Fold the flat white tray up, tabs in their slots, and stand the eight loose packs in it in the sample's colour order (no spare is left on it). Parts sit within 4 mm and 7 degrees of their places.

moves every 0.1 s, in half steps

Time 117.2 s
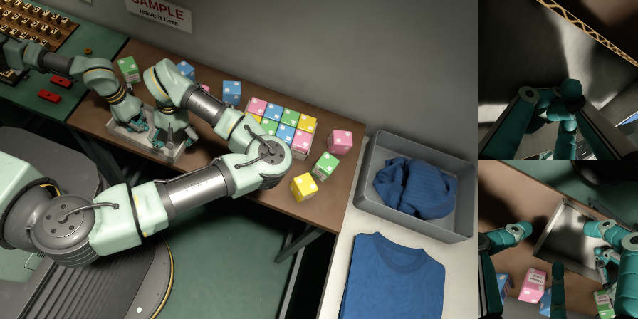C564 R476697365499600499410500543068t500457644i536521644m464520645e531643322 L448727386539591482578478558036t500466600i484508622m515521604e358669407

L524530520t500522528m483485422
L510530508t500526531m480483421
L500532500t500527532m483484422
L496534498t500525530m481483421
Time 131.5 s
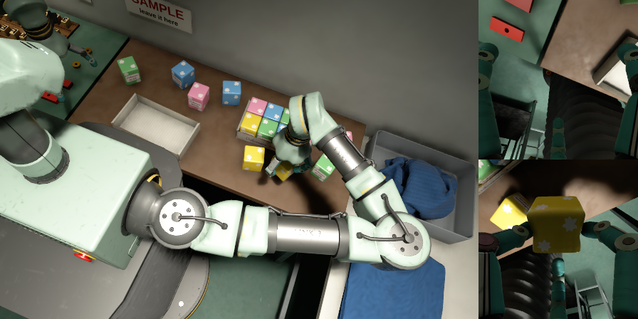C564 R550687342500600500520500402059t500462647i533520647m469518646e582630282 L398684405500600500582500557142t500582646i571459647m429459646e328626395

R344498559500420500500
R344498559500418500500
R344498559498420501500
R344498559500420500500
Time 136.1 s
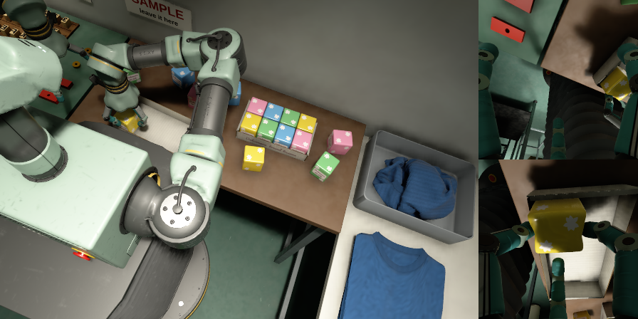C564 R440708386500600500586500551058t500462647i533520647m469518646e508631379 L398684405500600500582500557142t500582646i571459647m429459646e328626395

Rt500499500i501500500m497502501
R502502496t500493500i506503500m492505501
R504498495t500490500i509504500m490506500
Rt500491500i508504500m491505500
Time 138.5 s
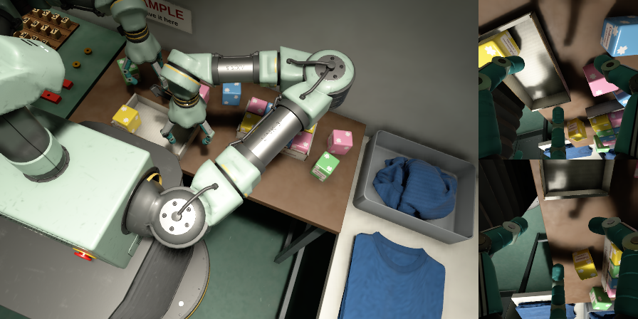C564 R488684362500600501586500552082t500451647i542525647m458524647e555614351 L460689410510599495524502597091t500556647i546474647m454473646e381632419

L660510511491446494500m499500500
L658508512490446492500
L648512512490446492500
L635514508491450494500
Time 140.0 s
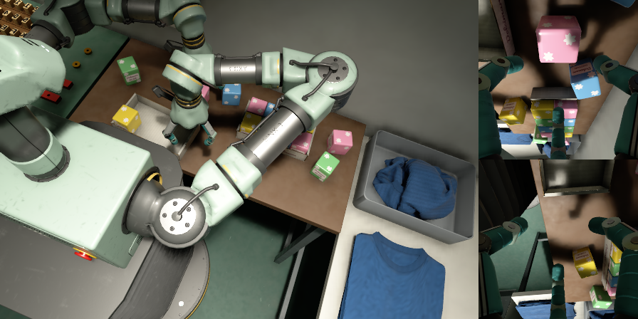C564 R489684361500600500586500552082t500451647i542525647m458524647e556614350 L495694413518598493484510598093t500555647i547473647m453473647e414641417

hold
hold
hold
hold
L499510498
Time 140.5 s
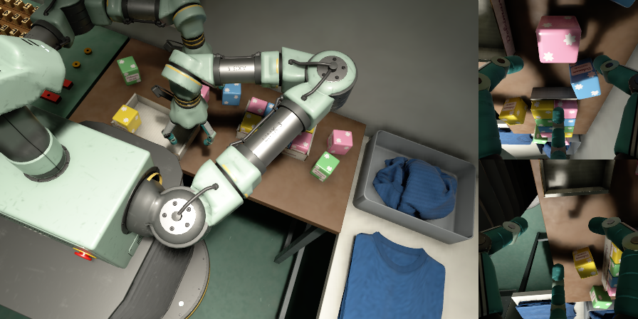C564 R488684362500600500586500552082t500451647i542525647m458524647e556614350 L495694413518598493484510598093t500555647i547473647m453473647e414640417

L499526498t500496500i497502500m504502500
L499550498
L499568498502500499500t500501500i500501500m501500500
L497568499t500498500i497502500m503502500
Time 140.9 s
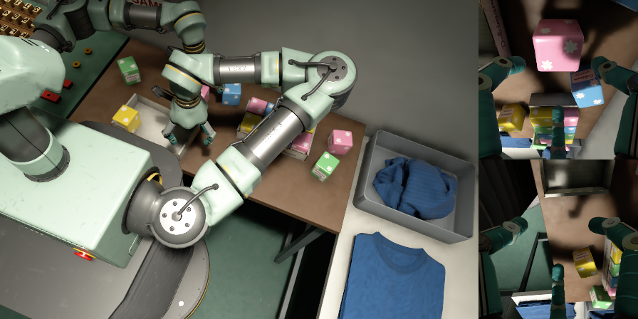C564 R488684361500600500586500552082t500451647i542525647m458524647e556614350 L495701414518598493484510598088t500553647i545474647m456474647e414644416

L497560499i498501500m501501500
L497538499i497501500m503502500
Li499500500m500499500
L498508497m500499500
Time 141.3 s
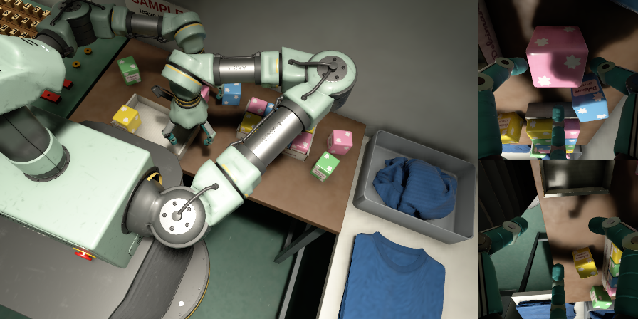C564 R488684362500600500586500552082t500451647i542525647m458524647e556614350 L495708414518598494484509598083t500550647i543475647m457475647e414649416

Lt500496500i497502500m504502500
Lt500488500i491505500m509506500
R497498499 Lt500498500i497502500m503502500
Lt500498500i498501500m502501500
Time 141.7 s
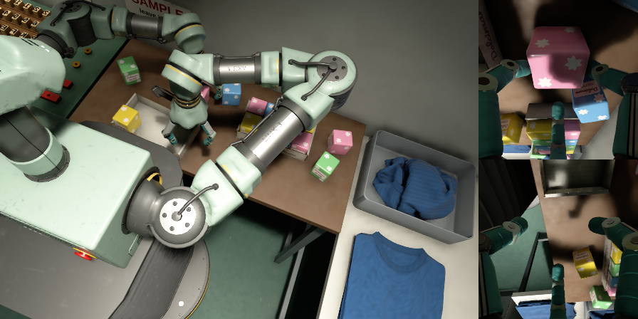C564 R488684362500600500586500552082t500451647i542525647m458524647e556614350 L495708414518598494484509598071t500544647i538478647m463478647e414650416

Lt500498500i499501500m501501500
Lt500495499i497502499m503502499
hold
Lt500499500i499501500m501500500
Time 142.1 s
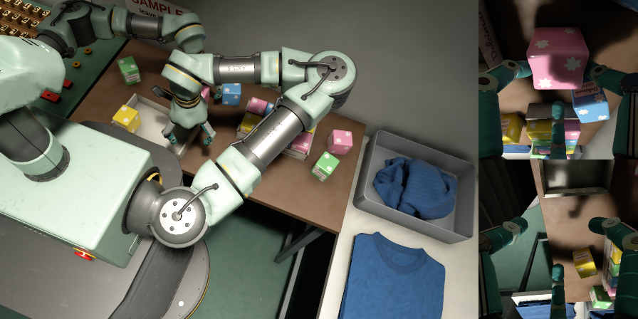C564 R488684362500600500586500552082t500451647i542525647m458524647e556614350 L495708413518598494484509598066t500541646i536479646m465480646e414650416

L497494499t500498500i498502500m502501500
L497482499
L497462499i497502500
L499428498t500498500m502501500
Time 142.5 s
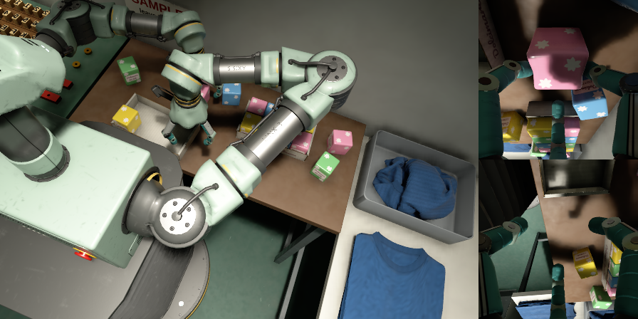C564 R488684362500600500586500552082t500451647i542525647m458524647e556614350 L495706414518598494484509598063t500540647i535480646m466480646e414649416

L496398498
L488386496t500497500i498502500
L476392491m501501500
L450418484500502500500i497502499m501501500
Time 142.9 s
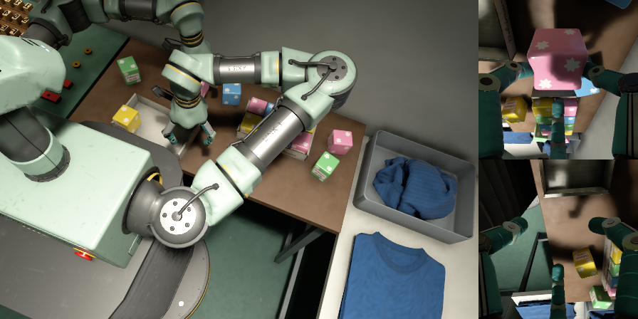C564 R488684362500600500586500552082t500451647i542525647m458524647e556614350 L494690413518598494484509598060t500538647i534480647m468481646e413639417

L422446477498504501500
L390470471500506500500i498502500
L365484464500508500500i499501500
L350492459500508500500
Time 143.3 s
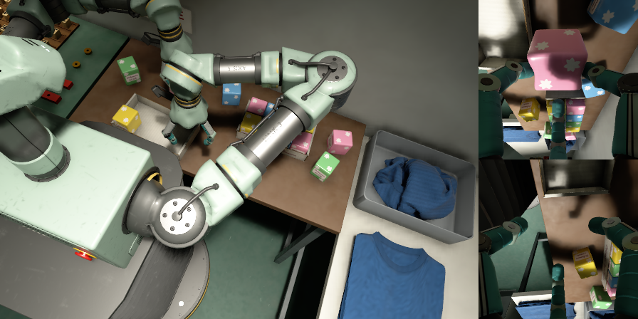C564 R488684362500600500586500552082t500451647i542525647m458524647e556614350 L479686409518598494487509599060t500538647i533480647m468482646e401635419

L342496457498508501500
L346498457498508501500
L355500460498508501500
L386506467m499499501
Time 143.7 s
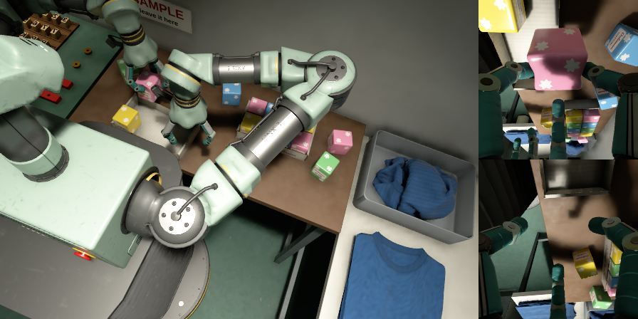C564 R488684362500600500586500552082t500451647i542525647m458524647e556614350 L456685404518598493491509599060t500538647i533480647m468482646e380636419

L417510476
L453510485
hold
hold
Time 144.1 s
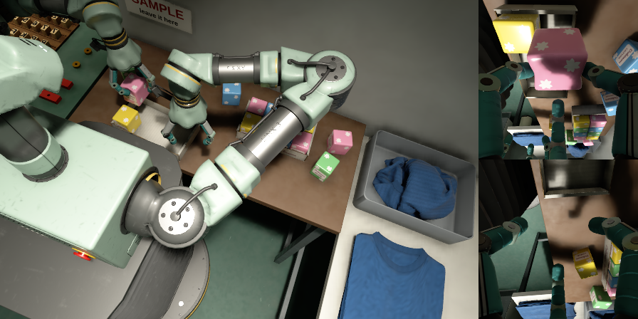C564 R488684362500600500586500551082t500451647i542525647m458524647e556614350 L448687401518598492492509599060t500538647i533480647m467481647e370638418

L498498497
hold
hold
hold
R505498508500506500500t500496500i504502500m496502500 L500502496500504500500
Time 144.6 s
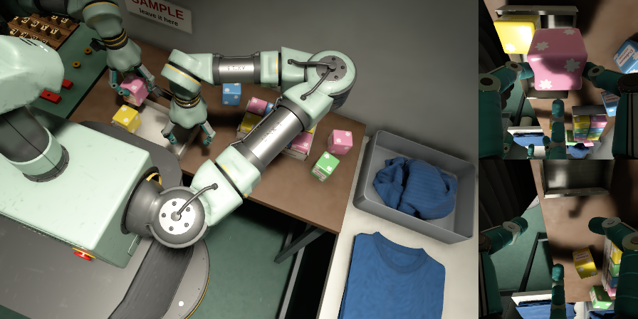C564 R488684362500600500586500552082t500451647i542525647m458524647e556614350 L448687401517598492492510599060t500538647i533480647m467481647e369638417

R514502527500516500500t500495500i505503500m495503500 L500510496500506500500
R530506556500534500500 L501518494
R545512585500550500500 L500526496500504500500
R561514610500564500500 L499532494
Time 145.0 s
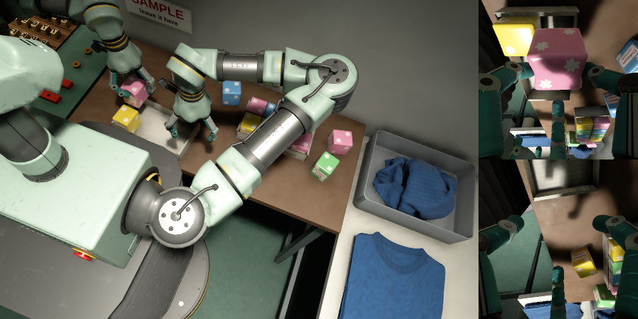C564 R491685368500600500591500540092t500446647i547527647m453527647e557615349 L448689401517598491494510599060t500538647i533480647m467481647e370639417

R569516627500572500500 L496534490
R574518635500578500500 L496532490
R576518638502580499500 L497530492
R576518638502580499500 L500530496
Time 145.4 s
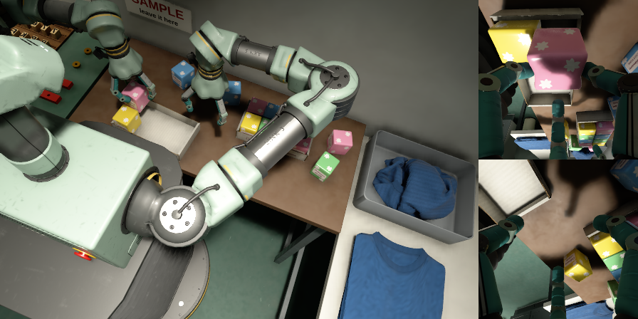C564 R501688387500600499600500504092t500446647i547527647m453527647e559618349 L448695400517598491495510599060t500538647i533480647m467481647e369642417

R576520638502580499500 L499530498
R571520630502580499500 L496530500
R564520618502576499500 L492532505
R549522590502556499500 L492532505i500501500
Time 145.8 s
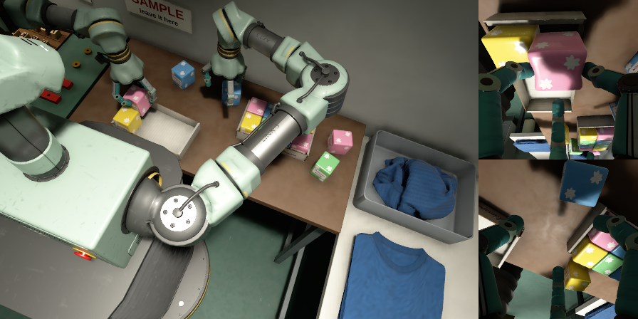C564 R512691407500600499593500464093t500446647i547527647m453527647e556622353 L447699400517598491495510599060t500538647i533480647m467481647e368645417

R532524560 L495530503
R517518532 L497524499
L498518497
L501510497t500501500i500501500m499500500
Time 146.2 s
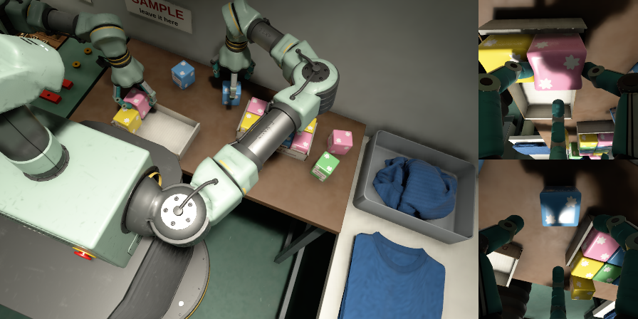C564 R516695415500600499587500451093t500446647i547527647m453527647e553625356 L447704401517598491495510599061t500538647i534480647m467481647e367648416

L502504496t500503500i502500500m497498500
L504500495t500505500i504499500m495497500
L505496497t500504500
L503486498t500503500i503499500
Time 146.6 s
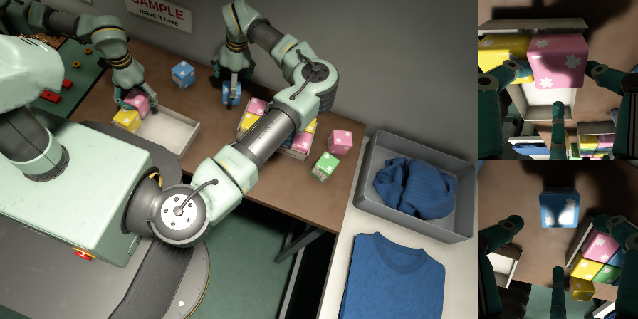C564 R517695415500600500587500451093t500446647i547527647m453527647e553625356 L447704401517598491495510599069t500543647i536479647m463479647e368648416

L502478503i503499500
L499474517
L498478532t500499500i502499500
L496490535i500499500
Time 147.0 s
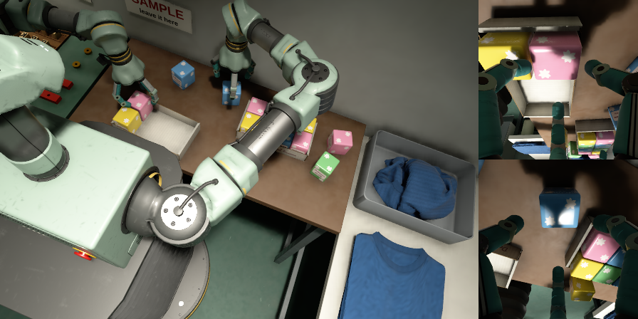C564 R517695415500600500587500451093t500446647i547527647m453527647e553625356 L447702403517598491495510599072t500544647i539478647m462478647e368646416

L496504528i499500500
L499514517
L501518509
R501498497 L501514506
